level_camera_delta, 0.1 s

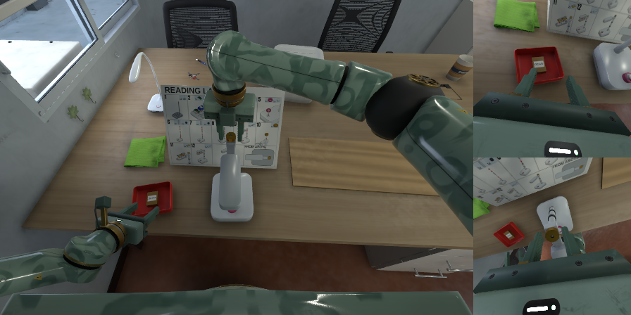R -16 403 367, 0 100 0, 99 0 -11, 38. L -271 581 235, 15 64 75, 98 -1 -19, 58. Base. Head 0 54. Camera 682, 0 81 59, 100 0 0

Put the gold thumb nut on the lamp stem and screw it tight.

R500500499501446500500 L500500500 B500500500 E501500
